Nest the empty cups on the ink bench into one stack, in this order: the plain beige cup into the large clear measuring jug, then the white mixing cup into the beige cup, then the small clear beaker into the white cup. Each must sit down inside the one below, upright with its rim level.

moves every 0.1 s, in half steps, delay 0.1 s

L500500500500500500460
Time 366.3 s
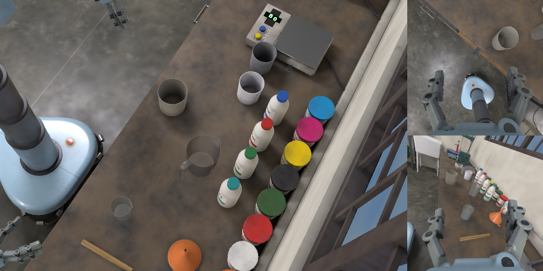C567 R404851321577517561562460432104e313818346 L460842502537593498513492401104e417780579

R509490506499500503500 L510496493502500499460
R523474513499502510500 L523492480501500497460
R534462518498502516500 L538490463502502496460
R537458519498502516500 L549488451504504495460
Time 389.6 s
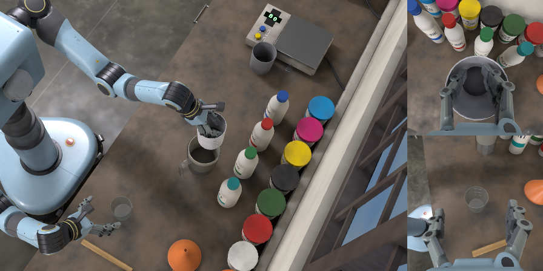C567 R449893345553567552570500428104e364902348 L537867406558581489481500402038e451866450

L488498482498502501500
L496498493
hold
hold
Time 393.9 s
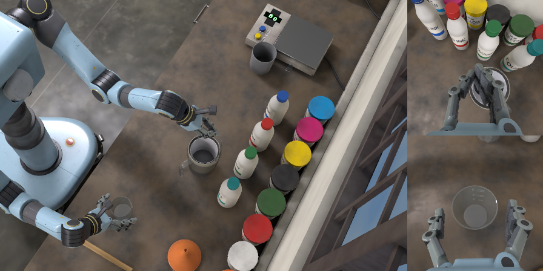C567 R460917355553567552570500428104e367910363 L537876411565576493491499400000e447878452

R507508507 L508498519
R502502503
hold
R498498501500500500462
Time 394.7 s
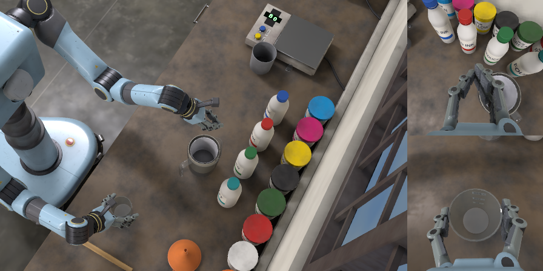C567 R462920357553567552570500428083e368911365 L540876416567574496493500400000e448880454

hold
hold
hold
R500480500500498500490 L500498500484482501500
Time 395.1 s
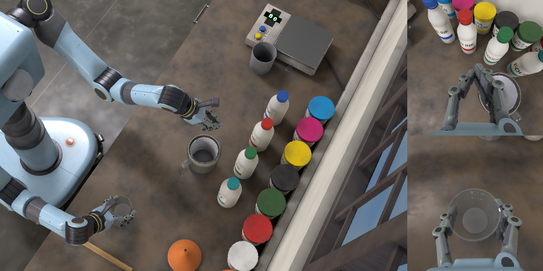C567 R462920357553567552570500428068e368911365 L540876416567574495493500400000e448880454

R503460505499496498500 L500498500465462502500
R517456525499490498500 L498498501447442504500
R530466545500482500500 L499500503434428506500
R541482557500478500500 L501500502428420505500
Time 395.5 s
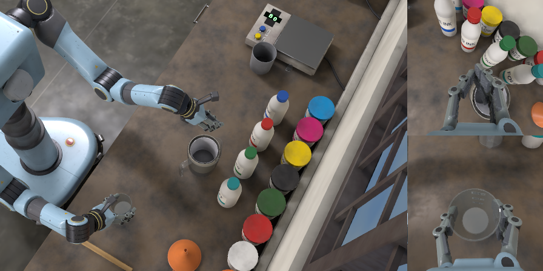C567 R463914359552567554572500431067e372908365 L539875416567574495518478404000e448880454

R543492560500476500500 L500500500426418504500
R541500562500472500500 L497498499426420504500
R541498562500472500500 L498498501426420504500
R541500562500472500500 L499498503427420506500
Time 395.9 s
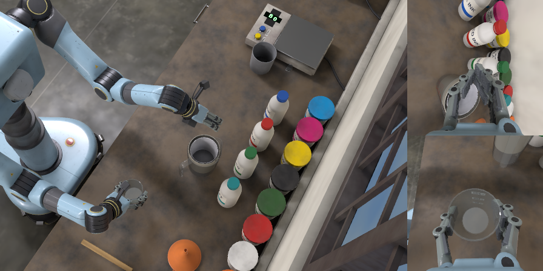C567 R472912371541567562584500445067e384901371 L540875416567574495564439453000e448880454

R541500562497472499500 L498498501427418506500
R543500560497474499500 L500498500428418505500
R543500560499476498500 L500500500428420505500
R541502557500482500500 L500498500426420504500
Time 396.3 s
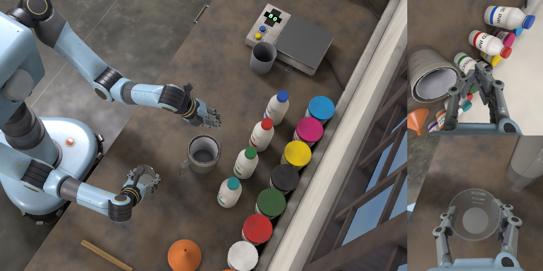C567 R481912384527567569593500464067e395891376 L540875416567574496572437530000e448879454

R540506553500486500500 L498498501426418504500
R527516537 L498498501427418506500
R516524521 L497500499427420506500
R507518507499502498500 L497500499426420504500
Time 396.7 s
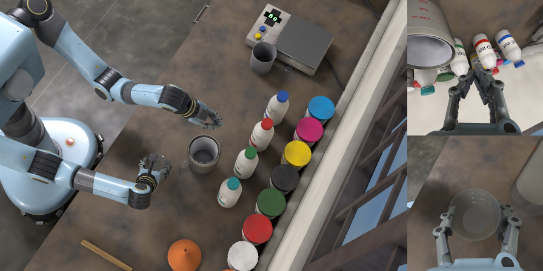C567 R489914396518567572597501475067e403878379 L540875416567574496536473589000e448879454

L500498500430422503500
L500498500440434504500
L498498501453450502500
L498500501474472501500
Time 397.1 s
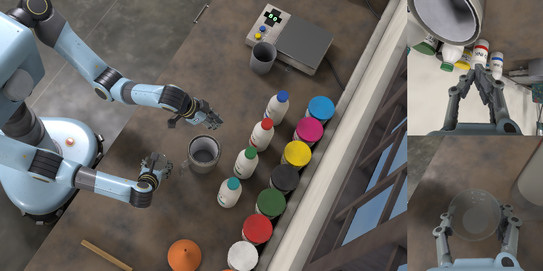C567 R490916397519567572597500474067e403878379 L540875416567574495483521596000e448879454

hold
hold
hold
R500508500
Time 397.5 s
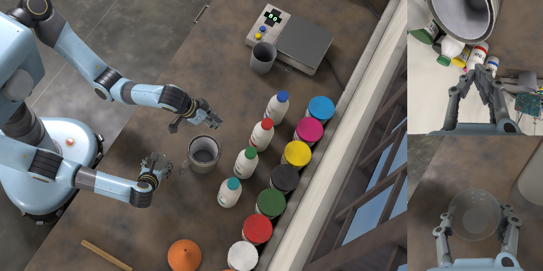C567 R490916396519567572597500474067e403878379 L540876416567574495471532590000e448880454

R500516500
R498516501
R498510501500500500518
R500506500
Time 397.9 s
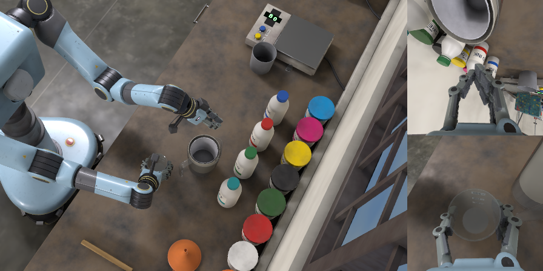C567 R490919396519567572597500474067e403878379 L540876416567574495472532590000e448880454

R500502500
hold
hold
hold
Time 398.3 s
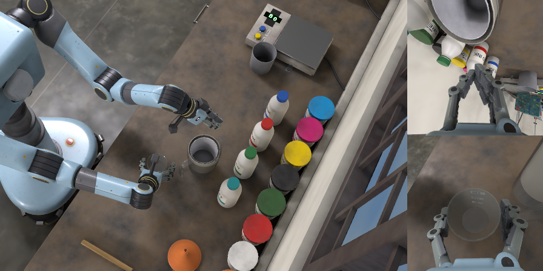C567 R490920396519567572597500474089e403877379 L540876416567574495472532591000e448880454

hold
R497488488
R492474474
R487458456
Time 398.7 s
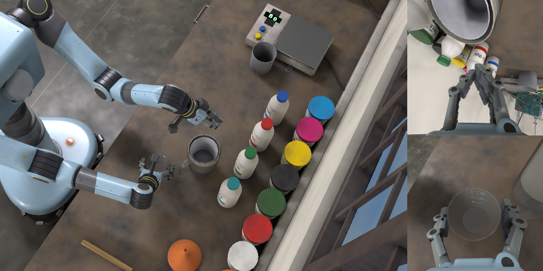C567 R490919396519567572597500474090e403877378 L540876416567574495472532591000e448880454

R481450446500502500514
R473448438500508500500
R462454436500516500500
R452462436503524501500
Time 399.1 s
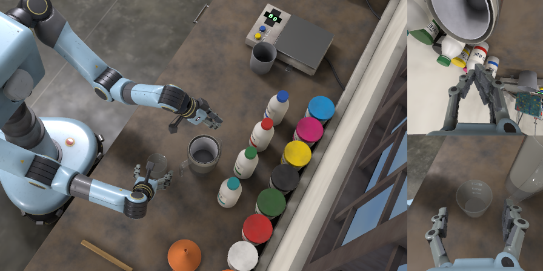C567 R486910385521567571596500472100e401879373 L540876416567574495472532591000e448880454

R443472437503530501500
R444478441503532501500
R446480445500534500500
R446480445500534500500
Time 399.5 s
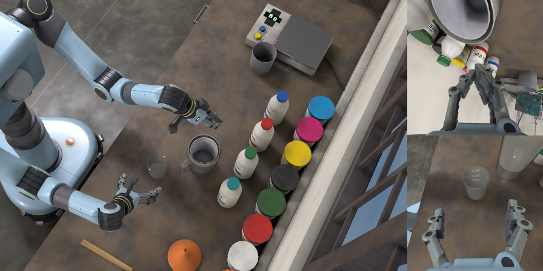C567 R476903371535567565588500453104e390893369 L540876416567574495472532591000e448880454

R446480445503534501500
R445478443503530501500
R447480446503526501500
R457484457501518502500
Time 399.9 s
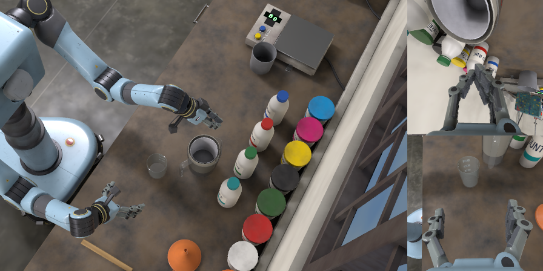C567 R464899359550567555574500432104e378902362 L540876416567574495472532591000e448880454

R471490471500510500500
R487494487500504500500
hold
hold
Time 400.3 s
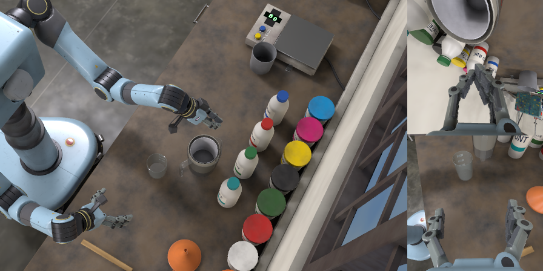C567 R458896353555567550567500426104e371904357 L540876416567574495472532591000e448880454

hold
L498496501
R497490499e499492498 L498488501e500488500
R497474499e497476499 L498474501e498474501
R498458501e498460501 L498458501e498456501
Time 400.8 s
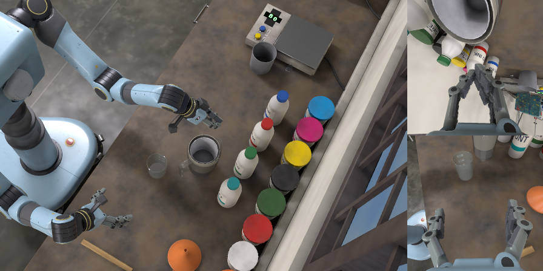C567 R458896353555567550567500426104e371903357 L540875416567574495472531591000e448879454

R498450501e501452502 L498448501e499448503
R500446500e503450501 L498444501e501444502
R500450500e501452502 L500452500e499450503
R500456500e498456504 L500458500e497454502
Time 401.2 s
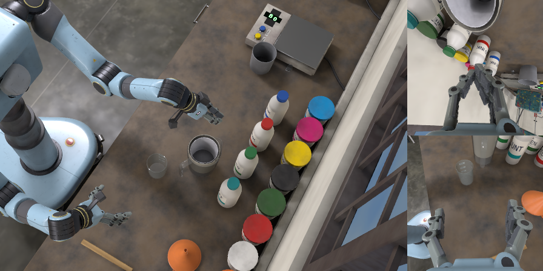C567 R458886352555567550567500426104e371894356 L539864416567574495472532591000e448869455

R498460501e495458503 L498462501e497456502
R498458501e497456502 L498458501e497454502
R500460500e498456504 L498458501e497454502
R500460500e498456504 L500458500e497454502
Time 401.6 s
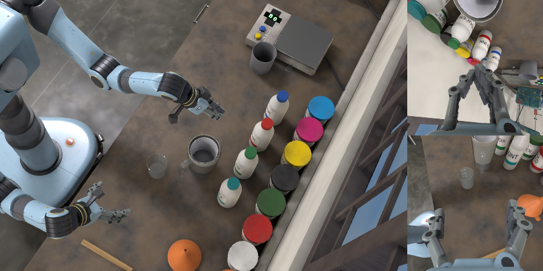C567 R458876352555567550567500426104e371884357 L539856416567574495472531591000e447859455

R498458501e497456502 L500460500e497454502
R498460501e497456502 L500460500e497456502
R500470500e494462506 L498470501e495462503
R500486500e496478505 L498486501e497478502
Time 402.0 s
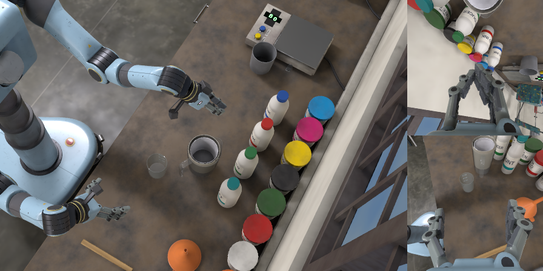C567 R458868352555567550567500426104e370875357 L540847416567574495472532591000e447849456

hold
hold
L500496500500500500500
hold
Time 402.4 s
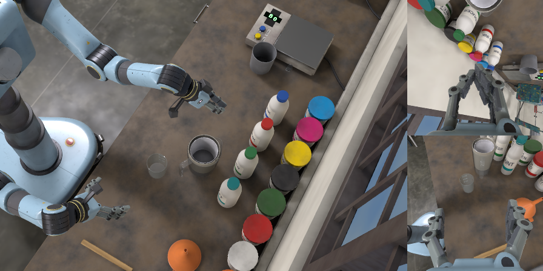C567 R458867352555567550567500426104e370872358 L540846416567574495471531591000e446847456

hold
L491504497498498504500
L480512492495494511500
L468520488492490517500
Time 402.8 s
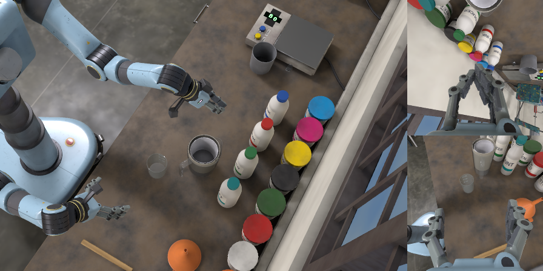C567 R458866352555567550567500426104e370872358 L539846416566575495471532590000e446846456

R498498501 L462524487492488520500
L458532485491486523500
L456538481489486527500
L451544480488484529500
